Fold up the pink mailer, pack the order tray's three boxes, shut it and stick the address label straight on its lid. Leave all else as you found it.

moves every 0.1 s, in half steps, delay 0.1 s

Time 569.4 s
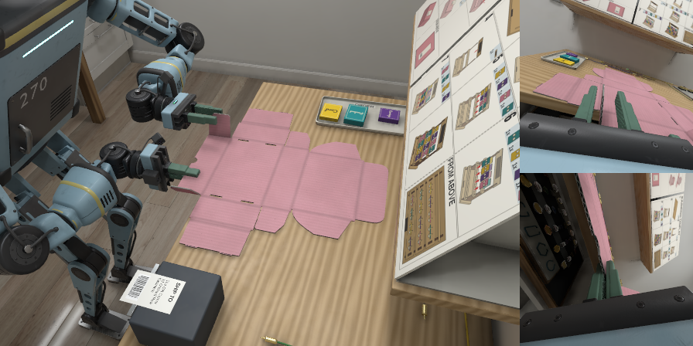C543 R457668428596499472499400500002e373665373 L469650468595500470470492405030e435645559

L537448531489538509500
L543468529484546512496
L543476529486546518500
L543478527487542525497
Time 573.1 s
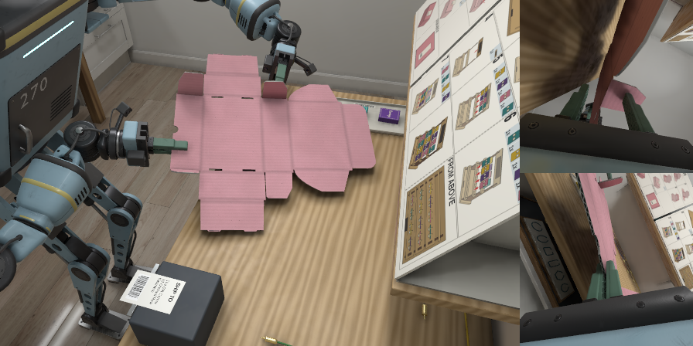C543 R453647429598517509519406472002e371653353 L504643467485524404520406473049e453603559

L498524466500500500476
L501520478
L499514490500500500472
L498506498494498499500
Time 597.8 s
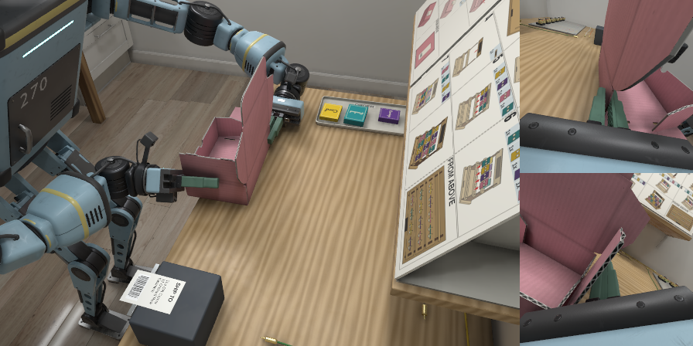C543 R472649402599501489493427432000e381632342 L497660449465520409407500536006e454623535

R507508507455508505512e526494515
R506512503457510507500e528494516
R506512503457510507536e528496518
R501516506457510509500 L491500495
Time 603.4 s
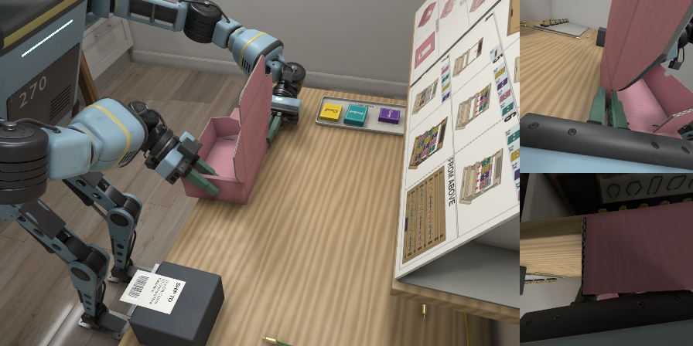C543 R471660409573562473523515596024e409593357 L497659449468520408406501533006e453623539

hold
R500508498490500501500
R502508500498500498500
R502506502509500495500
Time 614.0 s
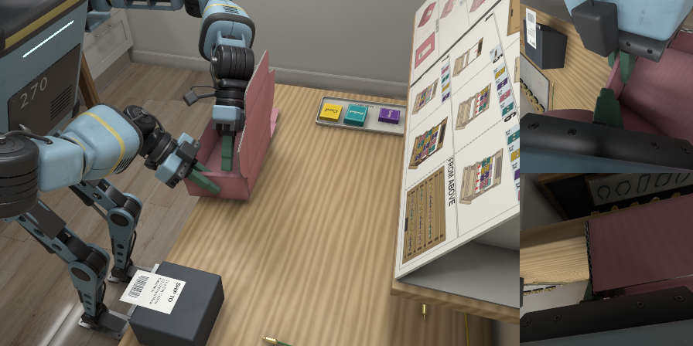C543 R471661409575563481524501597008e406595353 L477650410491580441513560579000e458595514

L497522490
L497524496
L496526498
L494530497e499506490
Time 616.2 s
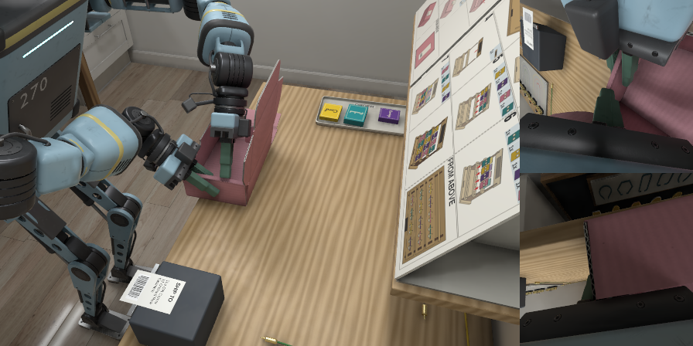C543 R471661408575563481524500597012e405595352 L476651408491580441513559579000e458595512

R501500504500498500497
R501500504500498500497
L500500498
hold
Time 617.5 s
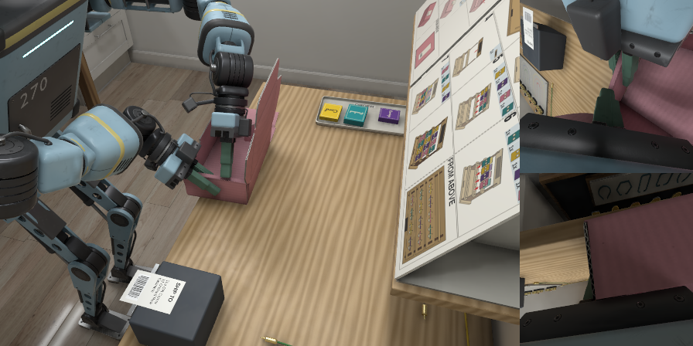C543 R471661409575563481524500597009e406595352 L476651408491580441513560579000e458595512

L500522500
L500528502
L500532502
hold
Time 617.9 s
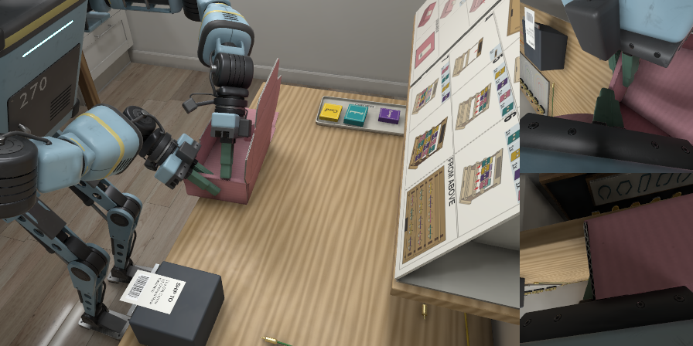C543 R471661409575563481524501597009e406595352 L477651408491579440513561578000e458596513

hold
hold
hold
hold
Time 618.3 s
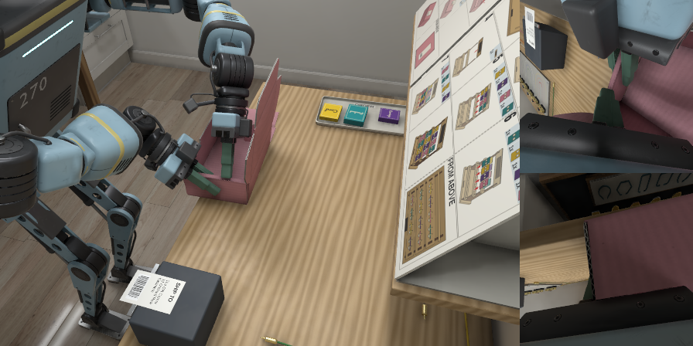C543 R471661409575563481524501597009e406595352 L477651408491579439513561578000e458596513

hold
hold
hold
hold
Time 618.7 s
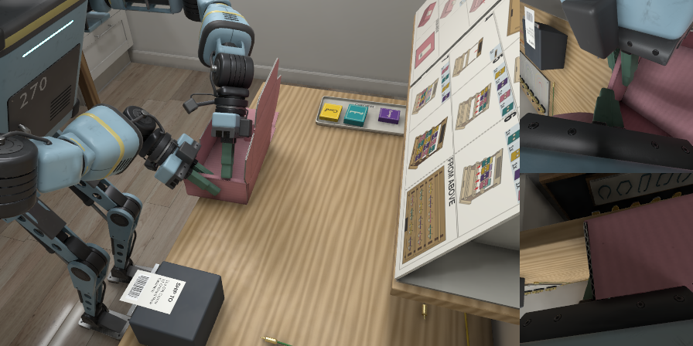C543 R471661409575563481524501597009e406595352 L477652408491579439513561578000e458596513

hold
hold
hold
hold
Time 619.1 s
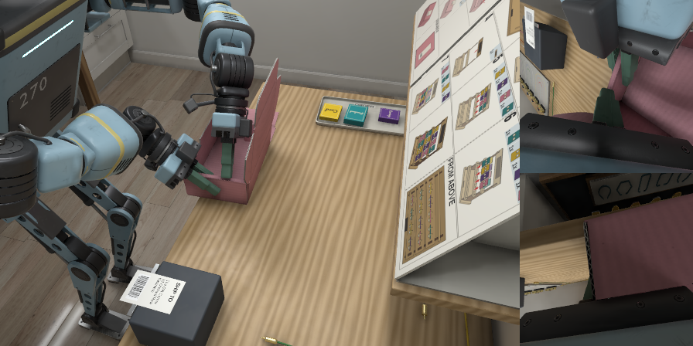C543 R471661409575563481524501597009e406595352 L477652408491579439513561578000e458596513

hold
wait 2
L498532502
L498534502
L498538504
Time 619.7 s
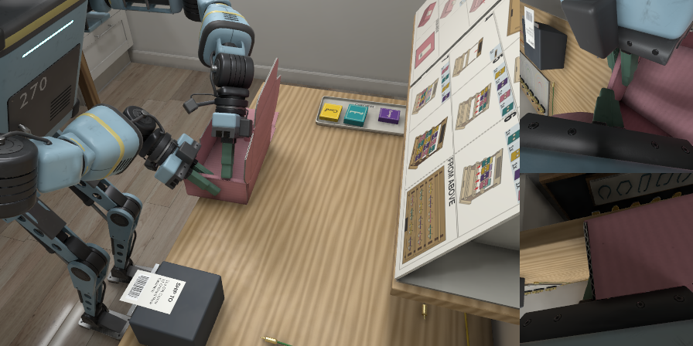C543 R471661409575563481524501597009e406595352 L477652408491579439513561578000e458596513

L498540504
hold
hold
hold
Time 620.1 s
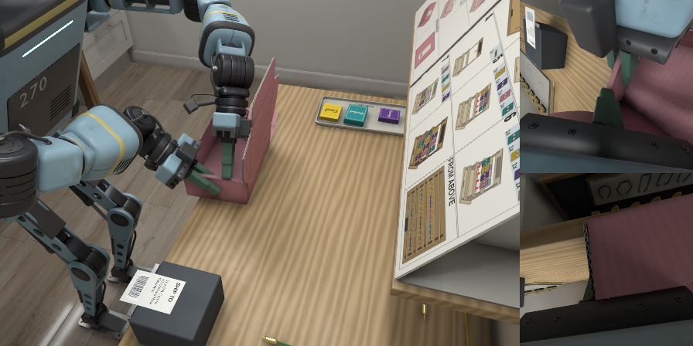C543 R471661409575563481524501597009e406595352 L477652408491578439513562577000e458597514

hold
hold
hold
hold
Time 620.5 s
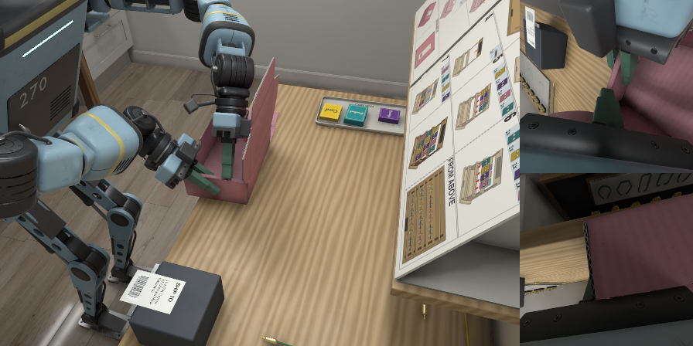C543 R471661409575563481524501597009e406595352 L477652408491578439513562577000e458597514

hold
hold
hold
hold
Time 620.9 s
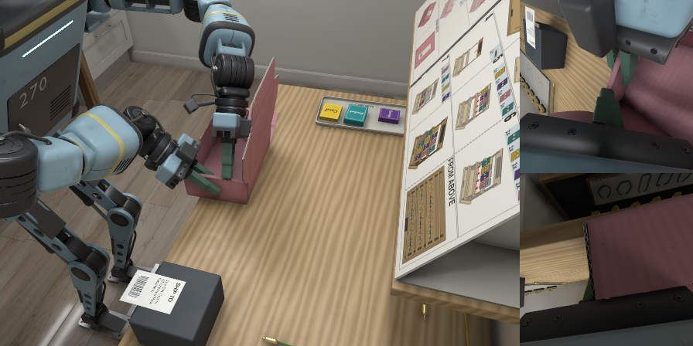C543 R471661409575563481524501597009e406595352 L477652408491578439513562577000e458597514

hold
R500502502
hold
hold
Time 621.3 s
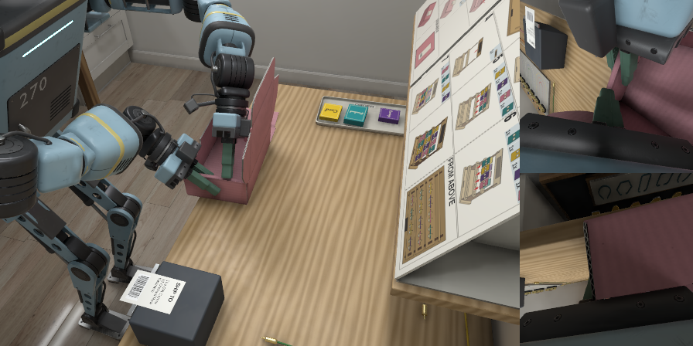C543 R471661409575563481524501597009e406595352 L477652408491578439513562577000e458597514

R500502502500500500505
hold
hold
R500502500500498500500
hold
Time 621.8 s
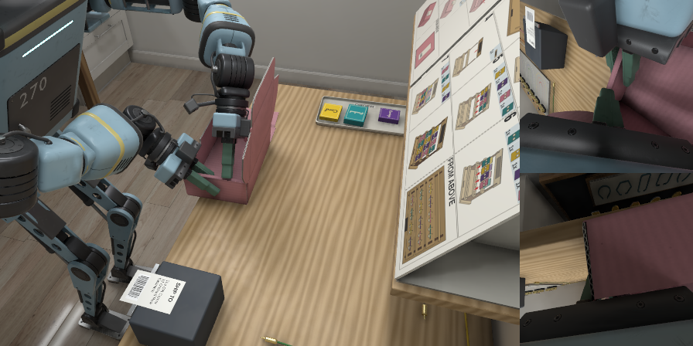C543 R471661409575563481524500597014e406595352 L477652408491578439513562577000e458597514

hold
hold
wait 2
R504502497
R506504497
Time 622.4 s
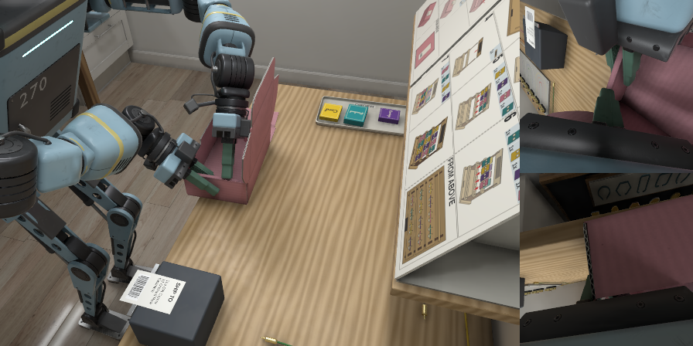C543 R471661409575563481524500597014e406595352 L477652409491578439513562577000e458597514

hold
hold
hold
L498516504
L497496506
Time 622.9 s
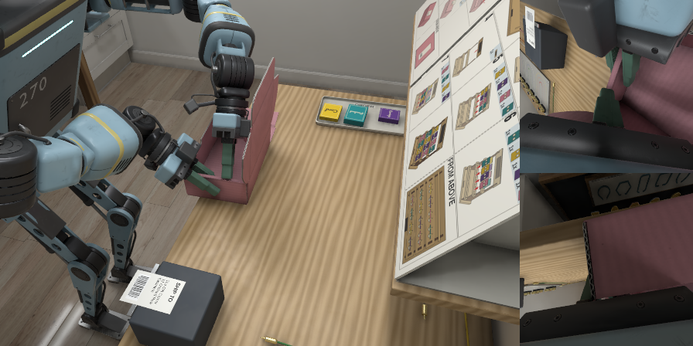C543 R471661409575563482524500597014e406595352 L477652409491579439513561578000e458597513

L499480512
L502466518
R500502498 L503462523
L504468521
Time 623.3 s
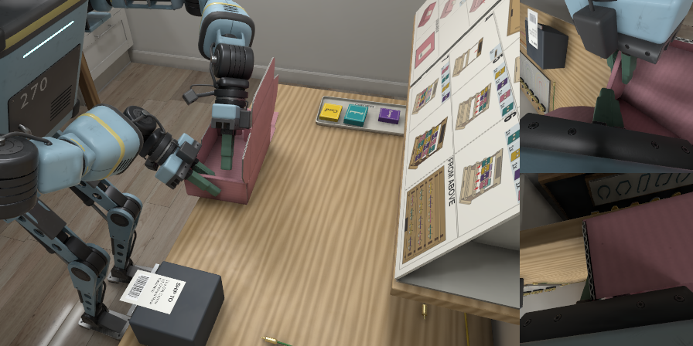C543 R471661409575563481524500597014e406595352 L477646412491580441513560579000e459593517

L502482512
hold
L500502500
hold
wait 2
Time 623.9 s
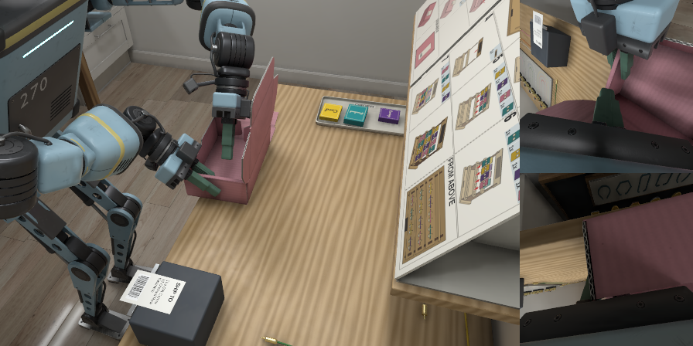C543 R471661409575563481524500597014e406595352 L477643414491580441513560579000e459591518

hold
L500504500
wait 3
R502502500500500500486 L499492524481476526500
L496480548463452552500e503534609
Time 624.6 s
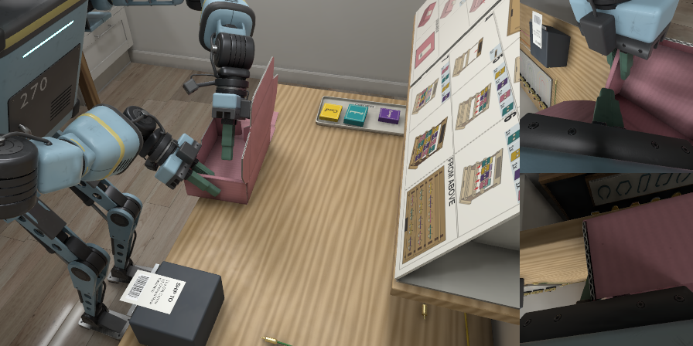C543 R471661409575563481524500597014e406595352 L477643414490579440511561579000e459593522

L498476564458442563500e494540626
L497474560458442565500e483542621
L495482556459444568500e476546610
L497482556459446568500e472538597
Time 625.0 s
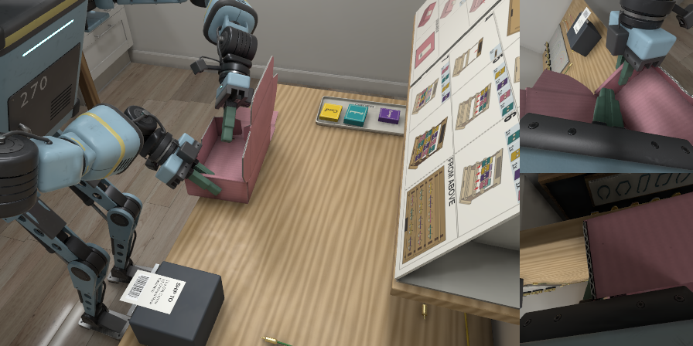C543 R471661409575563482524500597009e406595352 L476638427491551415450572548000e456601548

L501486557461446570500e467534589
L505488557463446570500
L505494557465448572500
L507498557465450572500
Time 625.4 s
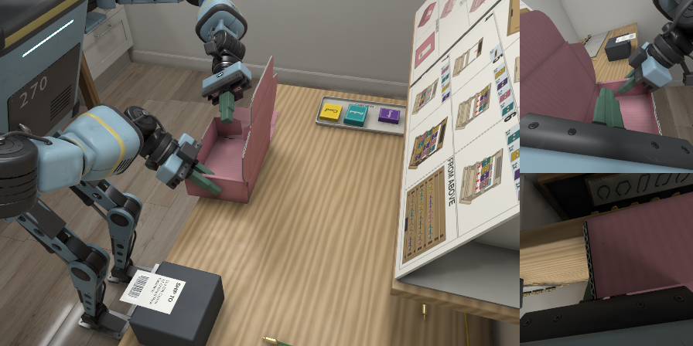C543 R471661409575563482524500597009e406595352 L477635440513523403406534495000e449607565

L511500558465450572500
L513500558463450572500
L513502560463448570500
R498502500 L512504562461448570500
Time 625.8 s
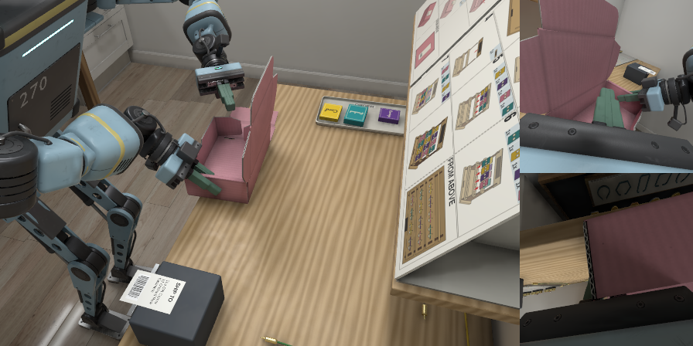C543 R471661409575563482524500597009e406595352 L479636453541511410413476457000e441612576

R490502501498506498500 L514502564459448568500
R482502502498508500500 L514502566460446566500
R485502504500506500500 L512506566458444563500e480514518
R494502501 L510512566456442563500
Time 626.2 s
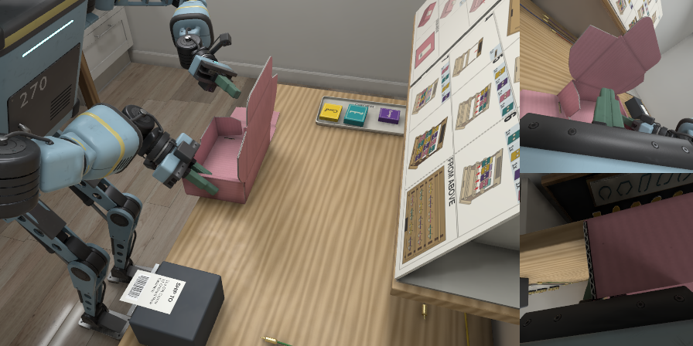C543 R469661409575563479527500596009e406596353 L481636466566513426452432445000e435617582

L506522565456442561500
L500534564458440559500
L494540564461436558500
L488548561463436552500e507530479
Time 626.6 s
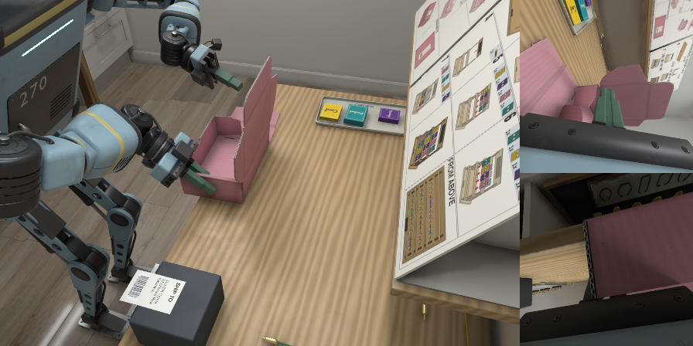C543 R469661409575563478528500596009e406596353 L481643482585531458518407468000e433622582

L474566545473450537500
L465576526485470520500
L472552511493486509500
L490520503
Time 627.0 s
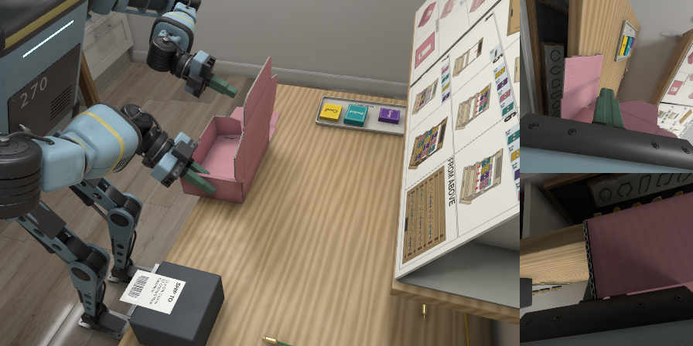C543 R469661409575563478528500596009e406596353 L475656489587543475541410488000e431630579

hold
hold
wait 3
L502498500
hold
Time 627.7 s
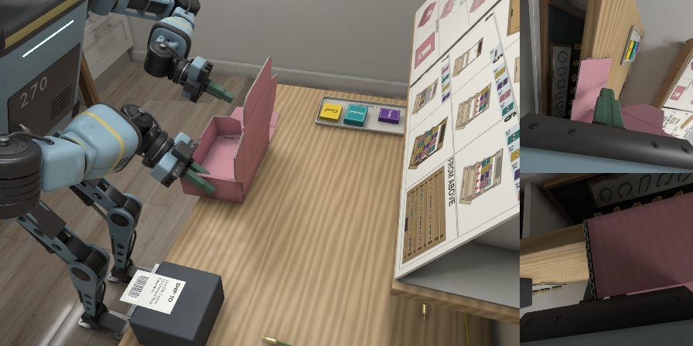C543 R469661409575563478528500596009e406596353 L475656489587543475541410488000e431630579

hold
hold
L494512503496500483500
L485522508490500467500
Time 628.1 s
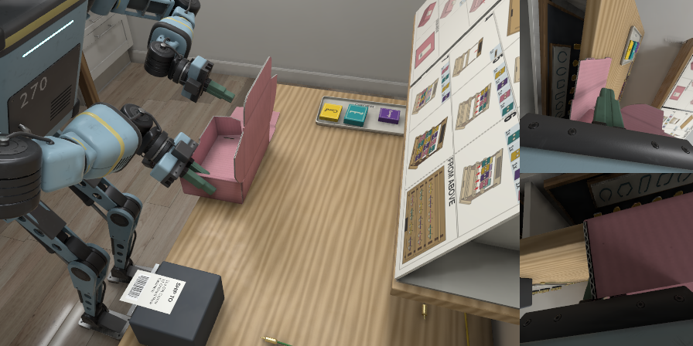C543 R469661409575563478528500596009e406596353 L475657489589539475537408489000e430631579

L478528511487500460500
L479528509487502458500e467534504
L481536508489502458500e472534497
L485546506491502463500e475536489
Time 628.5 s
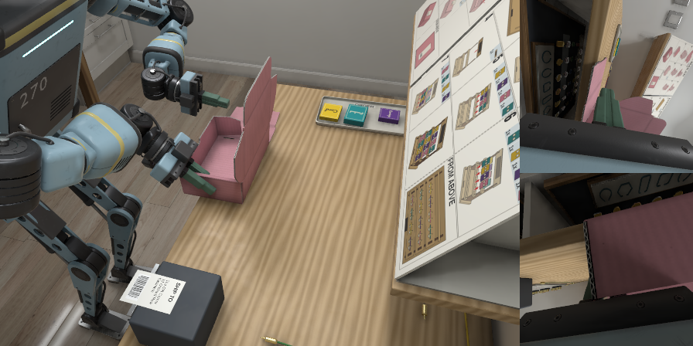C543 R469661409575563478528500596009e406596353 L470665491596505472504400499000e423639580

L500552500493500477500e486532482
L519550492497500492500
L540532487
L548506486
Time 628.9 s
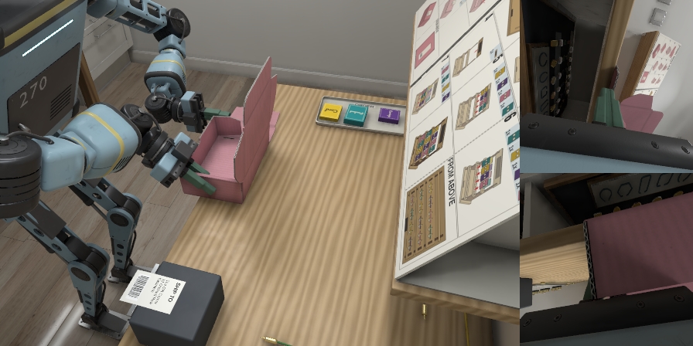C543 R469661409575563478528500596009e406596353 L474673490596497471497400501000e422645576

L533466490
L513436494498504502500
L511430479483516510500e517460522
L517442458465530520500e520458519
